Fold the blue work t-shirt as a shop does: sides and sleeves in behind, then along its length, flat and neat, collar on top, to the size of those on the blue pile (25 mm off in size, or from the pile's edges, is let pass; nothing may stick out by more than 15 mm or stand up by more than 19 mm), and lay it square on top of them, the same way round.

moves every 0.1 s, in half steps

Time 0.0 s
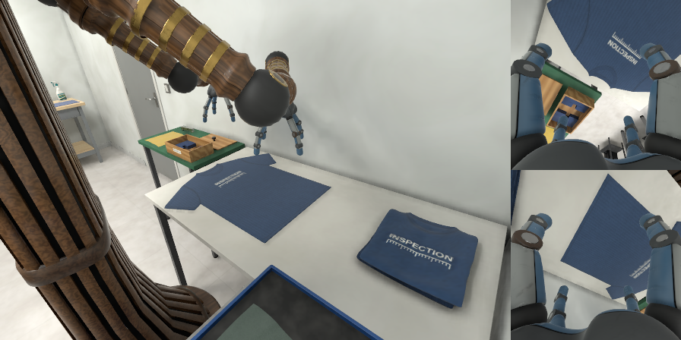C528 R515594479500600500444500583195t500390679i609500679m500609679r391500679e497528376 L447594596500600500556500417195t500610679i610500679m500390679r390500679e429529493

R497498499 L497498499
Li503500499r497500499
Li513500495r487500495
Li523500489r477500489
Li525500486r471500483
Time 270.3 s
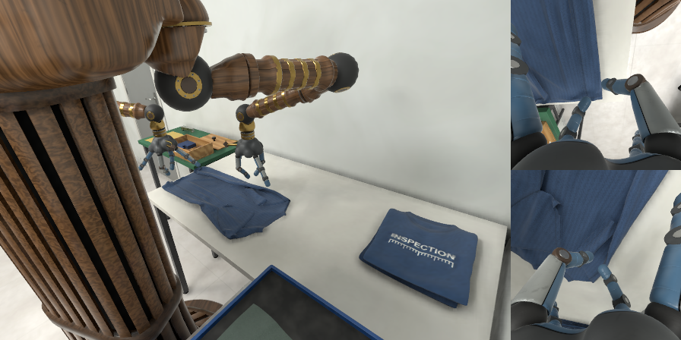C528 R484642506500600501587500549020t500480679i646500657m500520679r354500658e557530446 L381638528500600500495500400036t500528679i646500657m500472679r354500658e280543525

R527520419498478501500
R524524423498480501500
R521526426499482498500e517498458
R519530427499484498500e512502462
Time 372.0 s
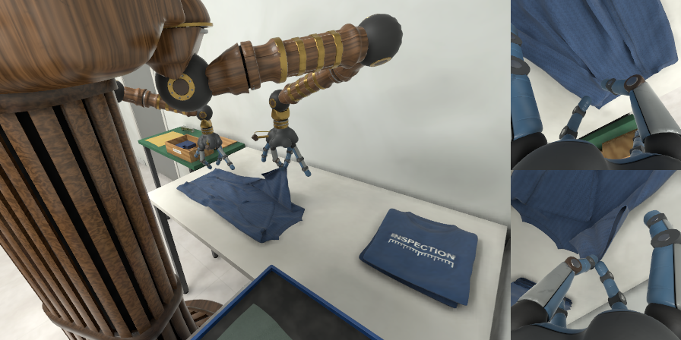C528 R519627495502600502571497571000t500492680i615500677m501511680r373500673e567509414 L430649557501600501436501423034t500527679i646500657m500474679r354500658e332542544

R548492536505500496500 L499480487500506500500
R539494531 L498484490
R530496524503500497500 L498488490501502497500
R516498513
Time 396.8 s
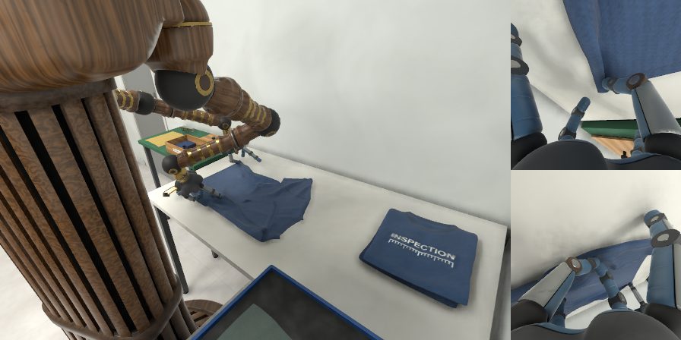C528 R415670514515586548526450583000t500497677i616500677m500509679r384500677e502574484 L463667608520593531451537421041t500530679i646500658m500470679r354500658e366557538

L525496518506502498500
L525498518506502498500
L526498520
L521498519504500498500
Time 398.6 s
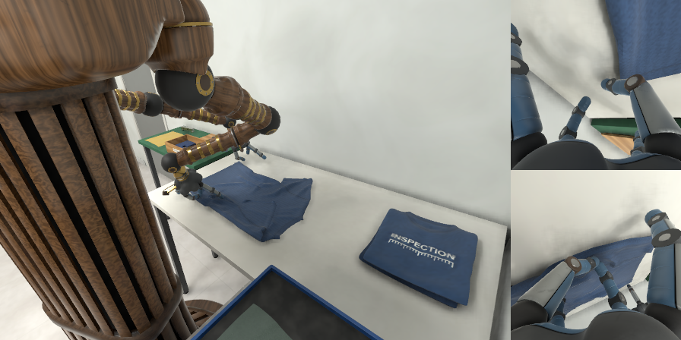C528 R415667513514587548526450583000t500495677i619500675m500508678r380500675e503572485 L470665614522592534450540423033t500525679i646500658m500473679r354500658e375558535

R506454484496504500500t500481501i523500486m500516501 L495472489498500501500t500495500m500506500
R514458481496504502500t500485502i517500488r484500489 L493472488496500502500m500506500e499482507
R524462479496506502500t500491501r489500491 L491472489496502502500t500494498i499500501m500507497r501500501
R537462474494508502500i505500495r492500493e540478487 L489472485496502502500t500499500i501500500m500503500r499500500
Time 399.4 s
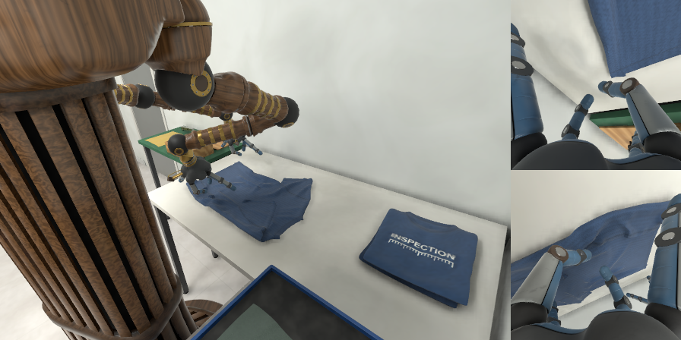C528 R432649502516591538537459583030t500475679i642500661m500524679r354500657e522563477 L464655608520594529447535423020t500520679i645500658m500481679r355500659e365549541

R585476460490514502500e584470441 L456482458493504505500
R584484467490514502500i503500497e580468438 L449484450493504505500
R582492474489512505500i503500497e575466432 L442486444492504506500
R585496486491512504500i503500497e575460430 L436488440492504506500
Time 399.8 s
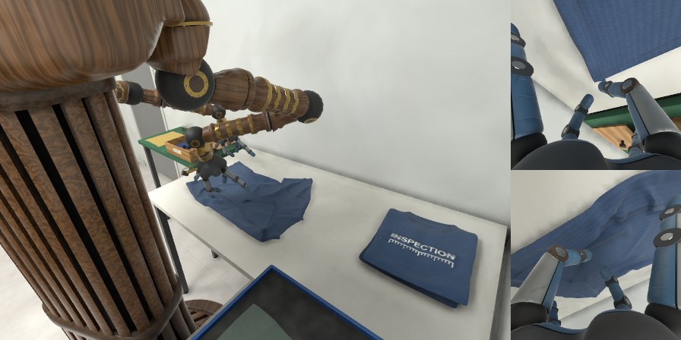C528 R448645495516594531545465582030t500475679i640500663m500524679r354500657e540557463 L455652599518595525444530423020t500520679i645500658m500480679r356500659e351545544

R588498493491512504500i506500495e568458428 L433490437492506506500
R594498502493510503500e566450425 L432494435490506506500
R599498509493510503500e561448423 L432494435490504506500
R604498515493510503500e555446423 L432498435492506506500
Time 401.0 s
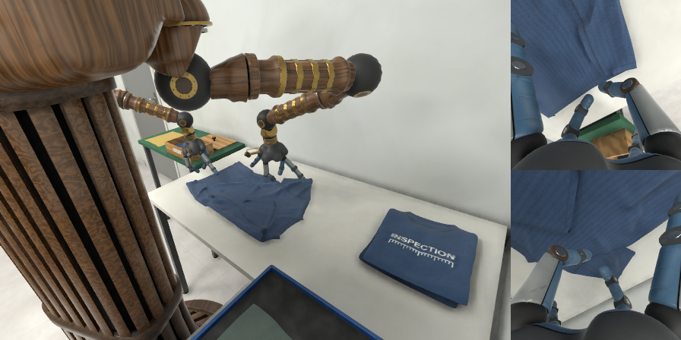C528 R514645509511599512564484576030t500475679i646500658m500524679r354500657e564529427 L410655557507599508432511428020t500520679i645500658m500480679r356500659e311539541

R571506544497506503500e498496510 L457522459495504504500
R568510543497506503500 L463528463
R564512545496506502500 L469532472496502502500
R559512543496504502500 L479530481
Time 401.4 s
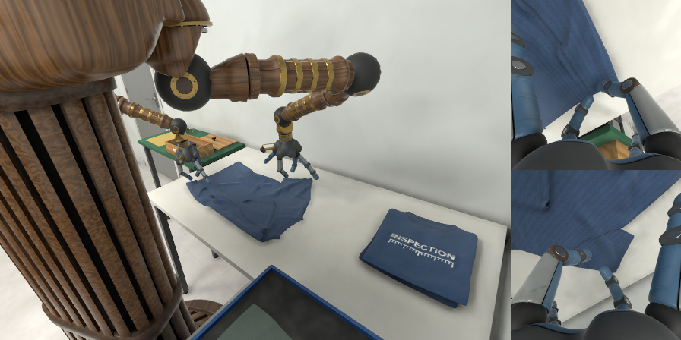C528 R529648518508599509567488573030t500475679i646500658m500524679r354500657e564530429 L401661549506600505430508429020t500520679i645500658m500480679r356500659e306542539

R556512541499504503500e491512525 L487526490
R554512540499504503500 L493522494e509512501
R549512538498502501500 L497520497
R541512537498502501500 L497516499
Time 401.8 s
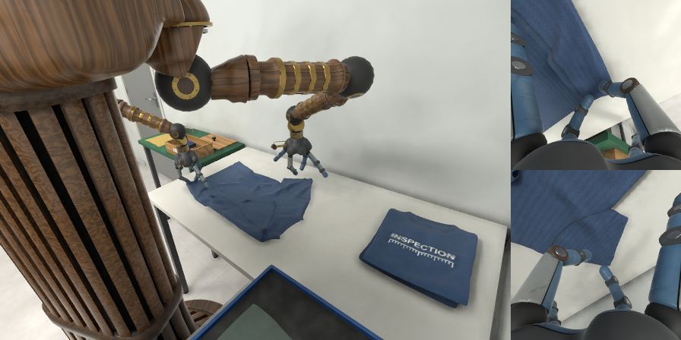C528 R540651527506600506569491572030t500475679i646500658m500524679r354500657e562532434 L400666548505600505430507429020t500520679i645500658m500480679r356500659e306544538

R537512532 L499514498
R532508530500502500500 L499510498
R526506526 L499508498
R512504514 L497504499
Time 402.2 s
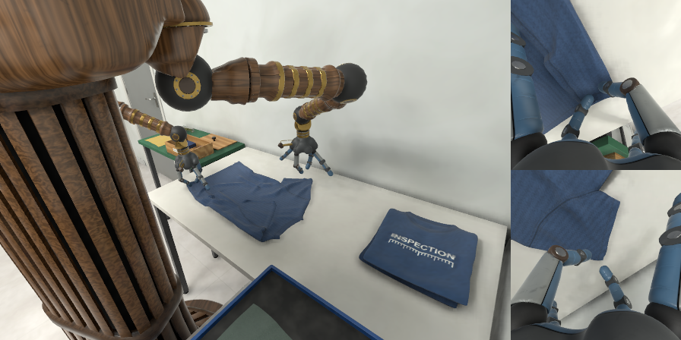C528 R548654534505600505570493571030t500475679i646500658m500524679r354500657e560536438 L400669548505600505430507429020t500520679i645500658m500480679r356500659e306547538

hold
hold
hold
hold
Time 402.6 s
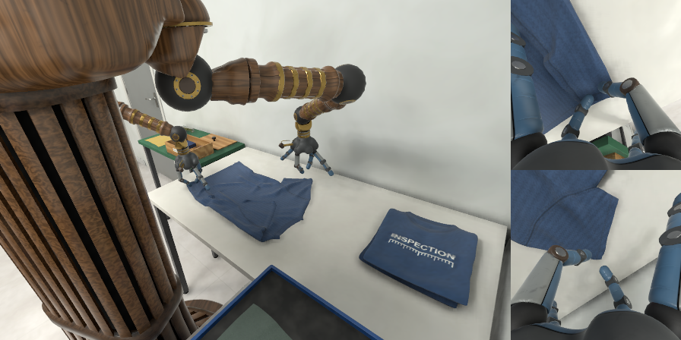C528 R549654535505600505570493571030t500475679i646500658m500524679r354500657e560537438 L400669548505600505430507429019t500519679i645500658m500480679r356500659e306547538

hold
R497496499
R496496500
hold
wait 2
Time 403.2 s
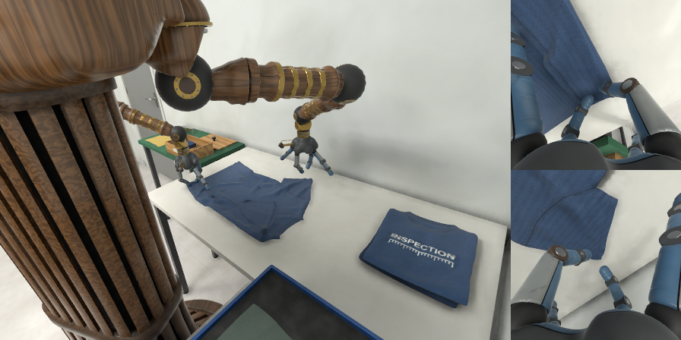C528 R549654535505600505570493571030t500475679i646500658m500524679r354500657e559537438 L400669548505600505430507429019t500519679i645500658m500480679r356500659e306547538

L494502496500498500500
L488502496500496500500
L482500494502494499500
L479500491502492499500t500502501
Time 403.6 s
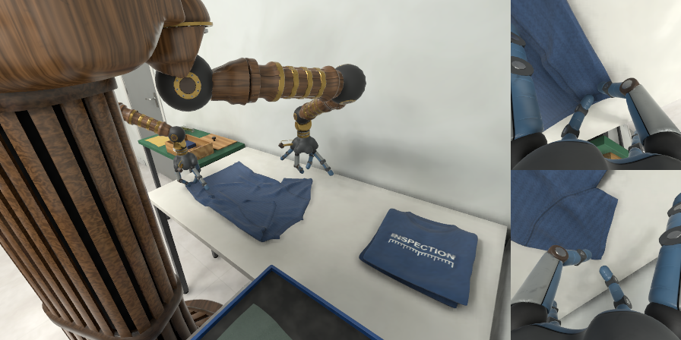C528 R549654535505600505570493571030t500475679i646500658m500524679r354500657e559537438 L398669548505600505432507427019t500519678i645500658m500480679r356500659e304547537

L478500490500492500500
L476500490500490500500
L475502493500490500500t500503501
L477502492500490500500
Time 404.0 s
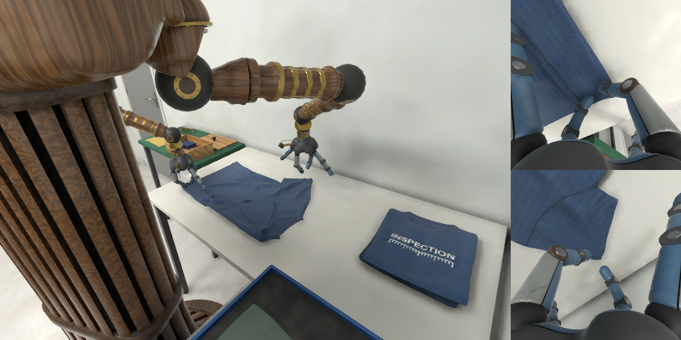C528 R549654535505600505570493571030t500475679i646500658m500524679r354500657e559537438 L394669546505600506437507423019t500519678i645500658m500480679r356500659e299548535

L477500492500492500500t500503502e490498496
L479500491500492500500
L482500492500494500500
L485502495500494500500
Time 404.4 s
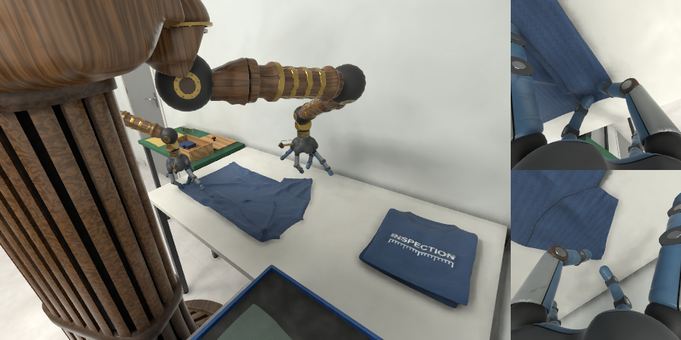C528 R549654535505600505570493571030t500475679i646500658m500524679r354500657e559537438 L390669545505600506442507419019t500519679i645500658m500480679r356500659e296547533

L490502498
hold
hold
Lt500504501
R500498500t500501499m500498499r500500501 L499490498t500508501m500495500
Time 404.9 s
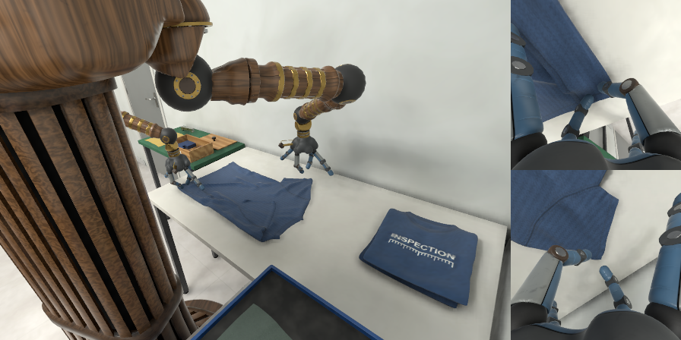C528 R549654535505600505570493571030t500475679i646500658m500524679r354500657e559537438 L389669545504600506443507418020t500520679i645500658m500480679r356500659e295547533

R503500501t500504498i498500502m500493497r503500503 L499472498500502500500t500509501
R505502502498500501500t500501500i500500499m500498500r500500501 L502460499
R507504501t500503499i499500501m500495498r503500503 L507456501500502500500t500499499m500499500
R508506503t500505498i495500504m500492496r508500506 L513460505500504500500e514470514
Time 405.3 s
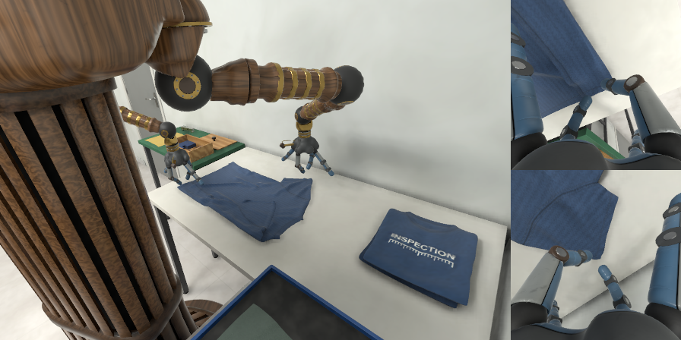C528 R551655536505600504570494571022t500478677i643500661m500520677r355500659e559538439 L390661545505600506442507419031t500526679i645500658m500476679r356500659e294543533

R510508502500500500500t500499501i504500496m500503501r499500499 L521468513t500497499
R510510504499500503500i504500497 L532474524500504500500
R510510504 L543478534498504501500t500499500
R508510503 L558480545498504501500
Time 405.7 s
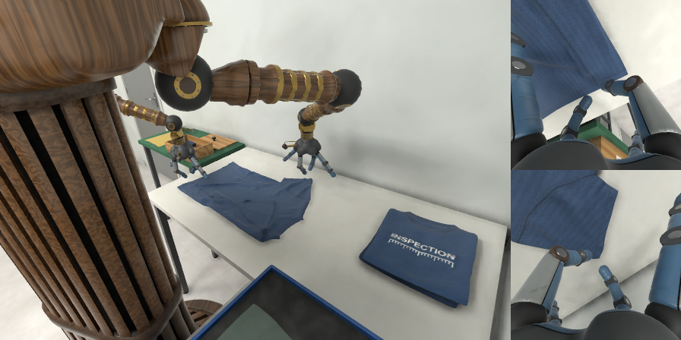C528 R553657537503600504570495571026t500477679i646500657m500522678r355500658e558540441 L396656550504600505440507421028t500524679i645500658m500476679r356500659e300539537

R508510503500500500500e490508517 L568482554501504502500e575500529
R506512504498500501500 L575484560501504502500e583498528
R506512504 L577488565500504500500e588506524
R503514501 L576492562500504500500e586510518
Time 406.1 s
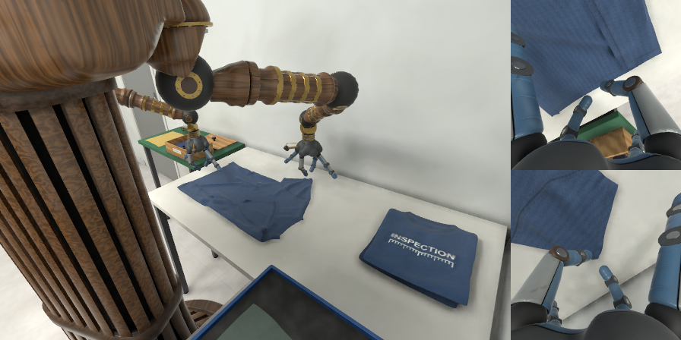C528 R555660538503600503570496571027t500476679i645500658m500523678r354500658e557542443 L413653563503600504437505422028t500524679i645500658m500476679r356500659e317539543

R502512499500500500500 L571494557500504500500e582512514
R499514498 L567498552500506500500e580514510
R499514498500500500500 L564500549502506499500e578516506
R500514500 L563500547502504499500e581516503
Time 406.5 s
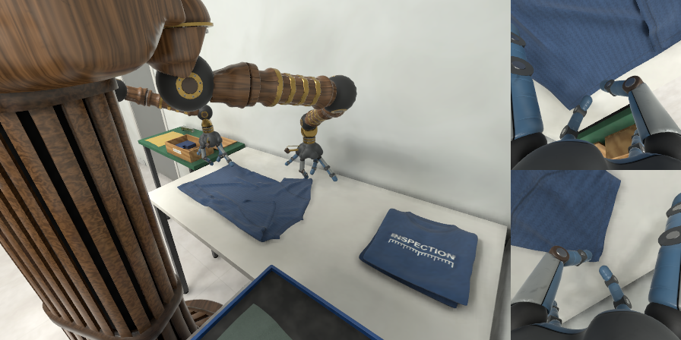C528 R556665538502600502570497571027t500476679i645500658m500523678r354500658e556544444 L430653577503600503434504425028t500524679i645500658m500476679r356500659e334541545

R500512500500500500500 L559502547502504499500e580518499
R497512499498500501500 L555504544502504499500e576518496
R497512499 L554506540502504499500
R497512499 L548506536502504499500
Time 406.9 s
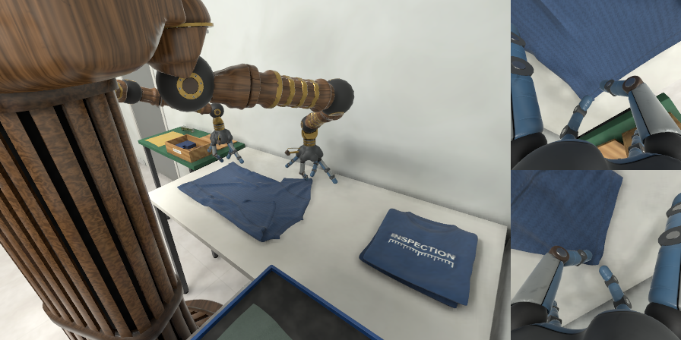C528 R556668539502600501570498571027t500476679i645500658m500523678r354500658e554547445 L443654586502600502431503427028t500524679i645500658m500476679r356500659e351544544

R497510499 L544506532502504499500
R497508499 L538508528502504499500
R499506498 L532508524
R499504498 L520504516502502499500
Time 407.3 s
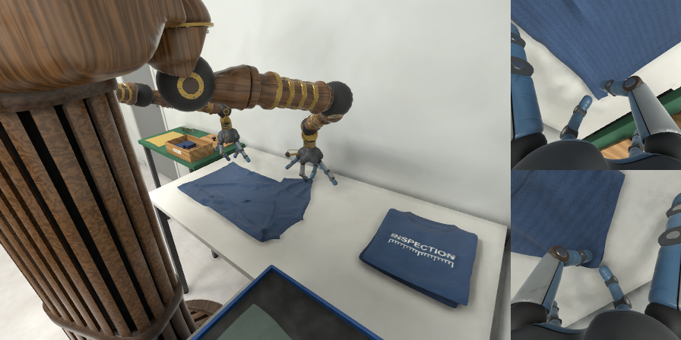C528 R556670539502600501570498571027t500477678i645500658m500523678r354500658e554549445 L452656592502600501430503429028t500524679i645500658m500476679r356500659e364548541

hold
L498498501
Rt500499501
hold
hold
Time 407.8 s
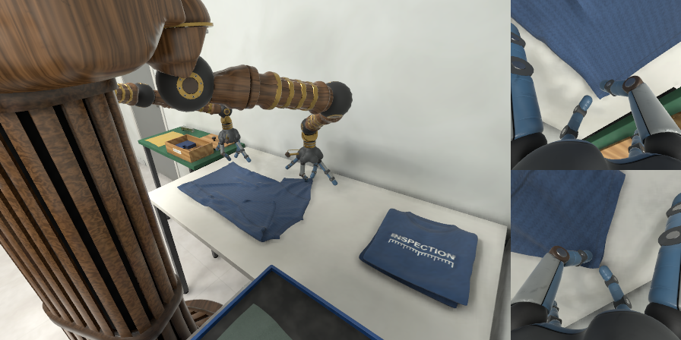C528 R556670539502600501570498571026t500477678i645500658m500523678r354500658e554549446 L452656593503600502429503429028t500524679i645500658m500476679r356500659e366549541

Rt500498501
L497498499
hold
Rt500498501
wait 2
Rt500497501 L498506505
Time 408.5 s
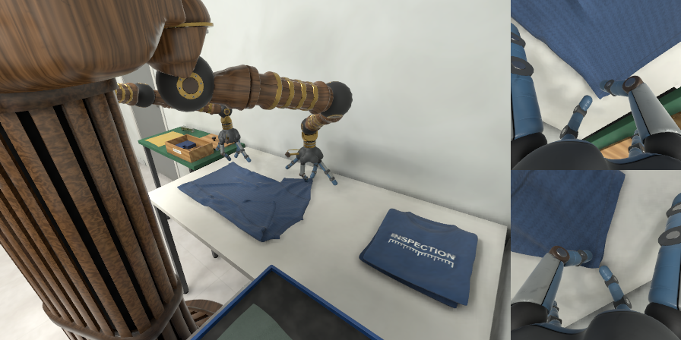C528 R556670539501600501570498571027t500477679i645500658m500523678r354500658e554549446 L452656593503600502429503429028t500524679i645500658m500476679r356500659e366549541

L498512512500502500500
L499520513499504503500
Rt500497502 L499524513
L500528511500504500500
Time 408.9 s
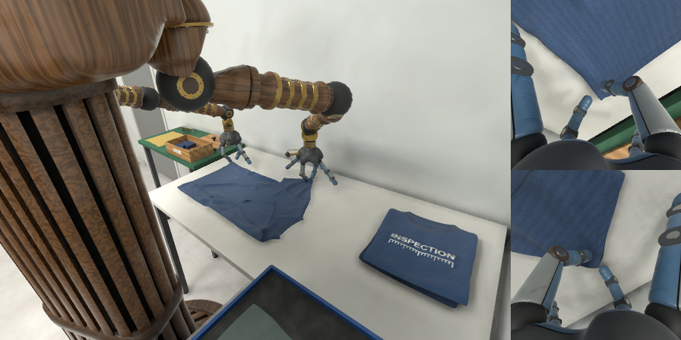C528 R556670539502600501570498571027t500476679i645500658m500523678r354500658e554549446 L453662596501600501428502431028t500524679i645500658m500476679r356500659e372552538

L499528507e541520483
L499530503500502500500
L496528502502502499500
L497524499502502499500
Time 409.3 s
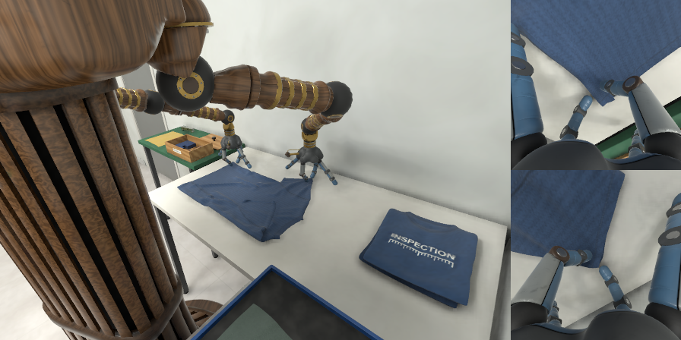C528 R556670539502600501570498571027t500476679i645500658m500523678r354500658e554549446 L453668597502600501426502432028t500524679i645500658m500476679r356500659e377556535

L496518500
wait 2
L497502497
hold
Rt500502501m500498501 Lt500499501i501500499m500502500
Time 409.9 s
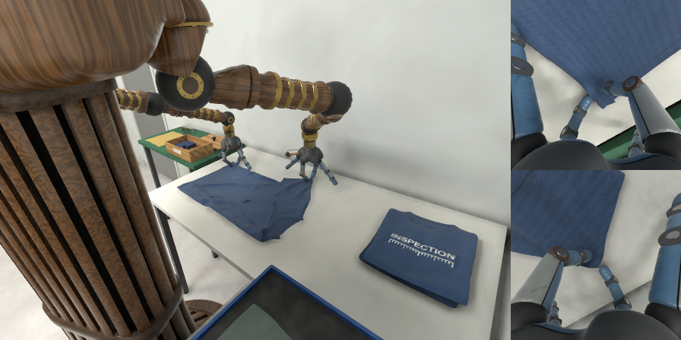C528 R556670539502600501570498571027t500477679i645500658m500523678r354500658e554549446 L453670598501600501426502433027t500522678i645500658m500476679r356500659e378558534

Rt500505500m500496500 Lt500497501m500505500
Rt500505500m500495500 Lt500497501
Rt500505500m500494500 Lt500496501m500505500
Rt500505500m500495500 Lt500496501m500505500
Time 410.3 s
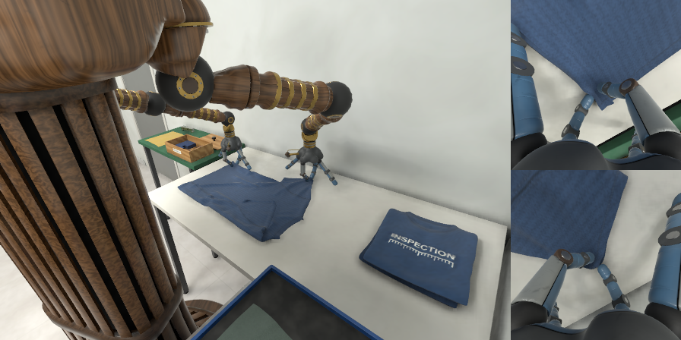C528 R556670539502600501570498571015t500483679i645500658m500518679r354500658e553549446 L453670598501600501426502433016t500517678i644500659m500481679r356500659e378558534

Rt500504500m500495500 Lt500496501m500505500
Rt500504500m500494499 Lt500496501m500505500
Rt500504501m500494500 Lt500496501m500506500
Rt500504501m500495500 Lt500496500m500506499
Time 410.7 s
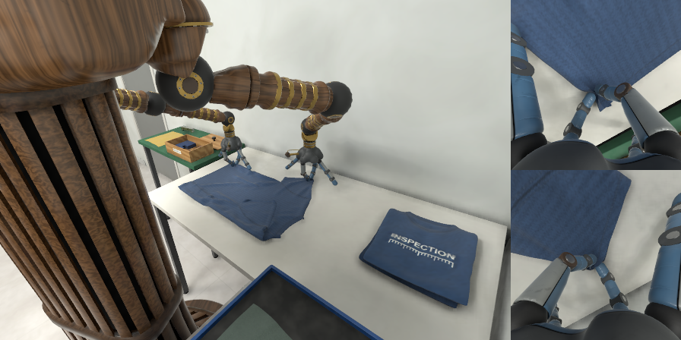C528 R556670539502600501570498571005t500488678i645500658m500513679r354500658e553549446 L453670598501600501426502433006t500511679i644500659m500486679r356500659e378558534

Rt500504500m500495500 Lt500495500m500506499
Rt500505500m500494500 Lt500495500m500507499
Rt500503500m500492501 L498502496500502500500t500501500m500507499
Rt500500499m500491500 Lt500496497m500509495r499500499
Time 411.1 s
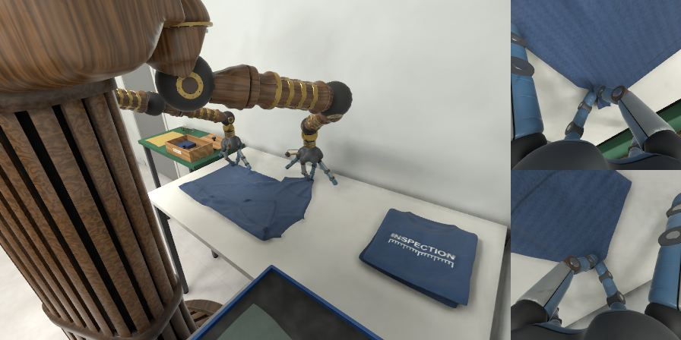C528 R556670539502600501570498571000t500491680i645500658m500511682r354500658e554549446 L453670598501600501426502433001t500508680i644500659m500488681r356500659e379558534

Rt500511494i499500500m500483490r502500502 Lt500485491i498500501m500522486r502500501
Rt500522487i496500503m500472479r507500506 Lt500476486i495500504m500532476r505500504
Rt500530481i492500506m500463469 Lt500474484i492500507m500536473r508500506
Rt500527482i493500506m500462470r508500506 Li493500505r507500505
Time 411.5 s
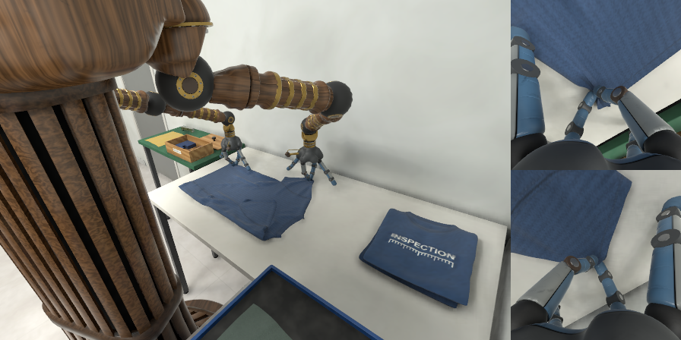C528 R556670539502600501570498571000t500492679i637500665m500510682r359500662e554549446 L453670598501600501426502433000t500507679i637500666m500489680r364500666e379558534

Ri495500504r508500506 Li494500504r505500503
Ri497500502r508500506 Lr501500501
Ri497500502r508500505 Li493500505r499500499
Ri497500502r508500505 Li492500505
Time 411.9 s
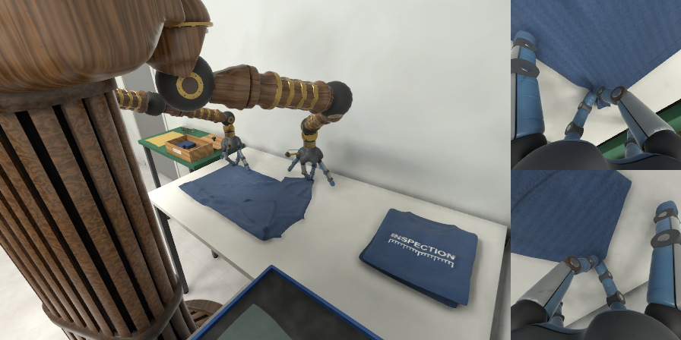C528 R556670539502600502570497571000t500493679i631500670m500510682r370500670e554549445 L453670598501600501426502433000t500507679i630500671m500489680r373500672e379558534

Ri497500502r508500505 Li494500503
Rr508500505 Li499500500r497500498
Rr508500504 Li499500501
Rr505500503 Li495500502
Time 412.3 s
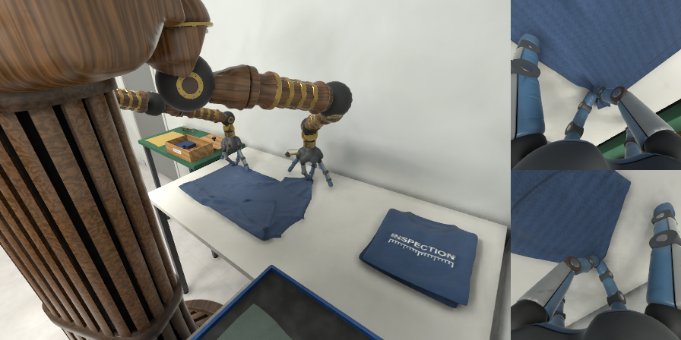C528 R556670539502600502570498571000t500494679i628500672m502509681r379500675e554549446 L453670598501600501426502433000t500507679i626500673m500489680r375500674e379558534

Rm498462472r503500501 Li496500502
Rr503500501 Li500500499
Rr502500501 Li498500501
Rr503500501 Li496500502
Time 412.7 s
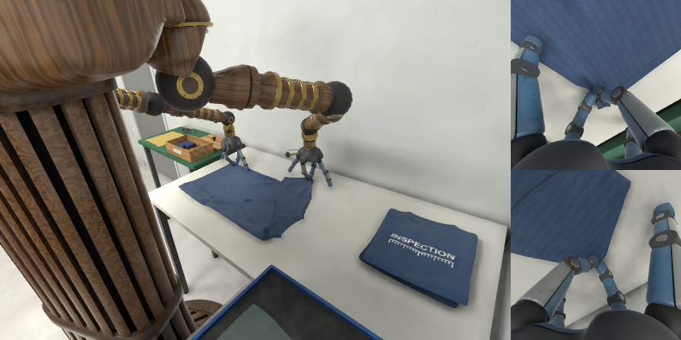C528 R556670539502600502570498571000t500494679i628500672m502509681r382500676e554549446 L453670598501600501426502433000t500507679i622500675m500489680r375500673e379558534

hold
hold
Li498500501
R496500495 L497502497
R495490493 L495496498500498500500
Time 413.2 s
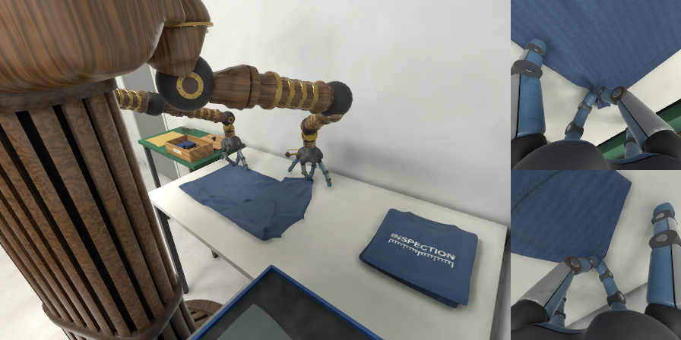C528 R556670539502600502570498571000t500494679i628500672m502509681r384500677e554549445 L453670598501600501426502433000t500507679i618500677m500489680r375500673e379558534

R495478493 L492488497
R497464493 L488480496500498500500
R494458490e507476497 L488476496
R491456489e507476497 L488472498500496500500
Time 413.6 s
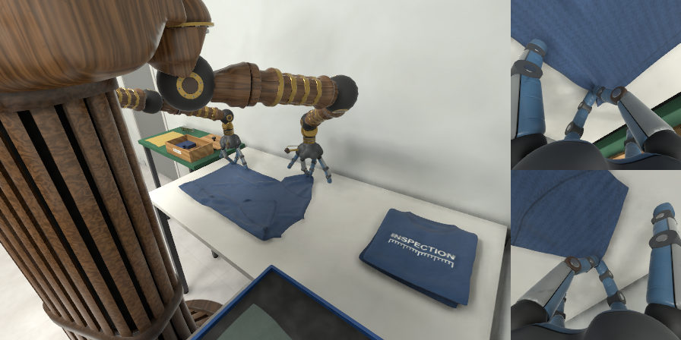C528 R555664537502600502570498571000t500494679i628500672m502509681r384500677e556544443 L452667598501600501427501432000t500506679i617500677m500489680r375500673e375555536

R494460490e506482498 L490474498i499500500
R495468493e502488504 L491478499499498498500
R496476495 L493484499499498498500
R497486497 Li499500500
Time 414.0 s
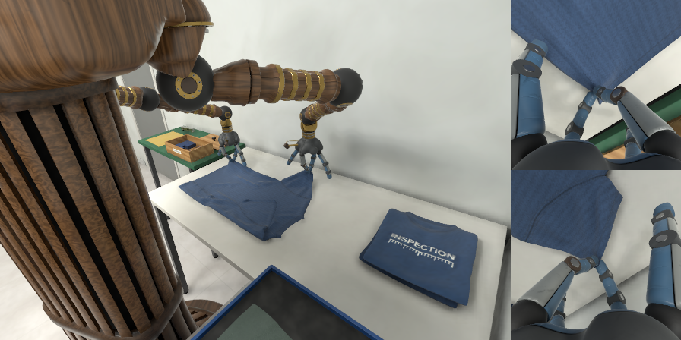C528 R554656536502600501570498571000t500494679i628500672m502509681r384500677e558539441 L450662598501600501428502430000t500506679i616500677m500489680r374500673e371553538

hold
hold
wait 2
R493480494 L494490496
R489462489 L493484494
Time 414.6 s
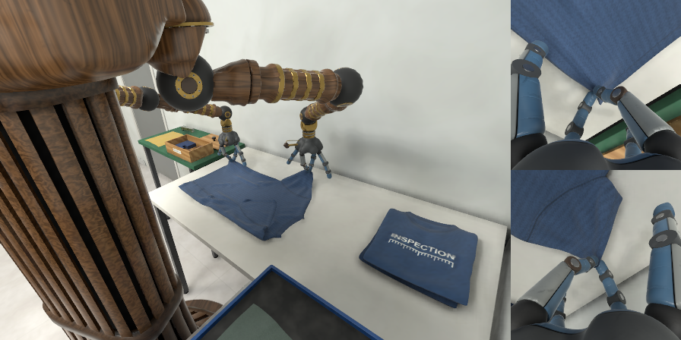C528 R554655536502600501570498571000t500494679i628500672m502509681r384500677e559538440 L450662598501600501428502430000t500506679i615500677m500489680r374500673e370552539

R487450484 L491478493
R483446479e509468490 L487476490500498500500
R477442475e510462487 L485476489
R472440470e510462483 L485476489500498500500e488484507
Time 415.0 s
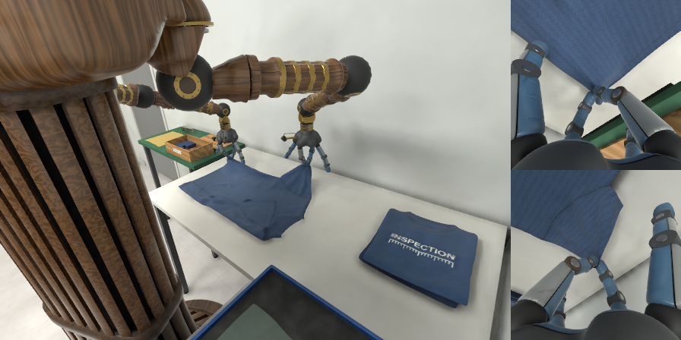C528 R551645532502600502570497571000t500494679i628500672m502509681r384500677e562530435 L448658597501600501429502430000t500506679i615500677m500489680r374500673e365549541

R466440465e510464478 L484476487
R461440458e510464476 L480474484
R453440450e512464471 L478476479
R446442443 L474476478
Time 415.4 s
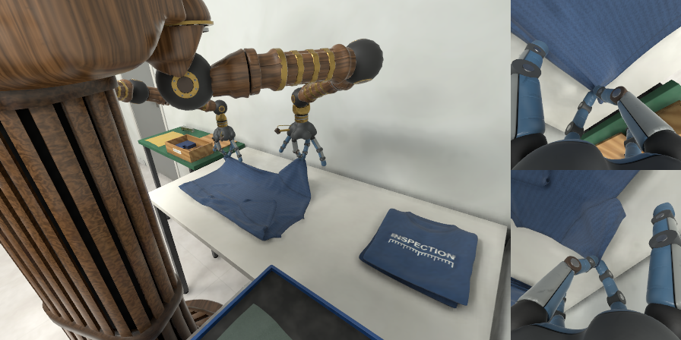C528 R544633524502600502570497571000t500494679i628500672m502509681r384500677e565520427 L445653594501600502429502429000t500506679i615500677m500489680r374500673e358544543

R436446436e509462464 L471480473
R432452431e506462472 L470480474
R431466429e506474472 L469486472
R433480433e503486477 L471492471
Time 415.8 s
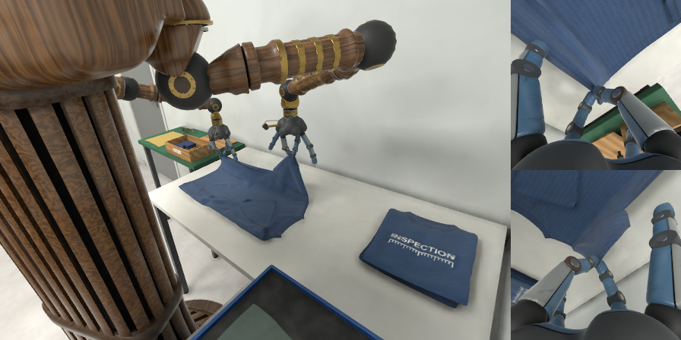C528 R530622510503600502570497571000t500494679i628500672m502509681r384500677e566511418 L439648589501600502429502429000t500506679i615500677m500489680r374500673e348540545

R436496436e502496484 L472502470
R440500439e502500488 L472500475
R441504442e504502490 L472500475
R445508445e502510495 L471504473
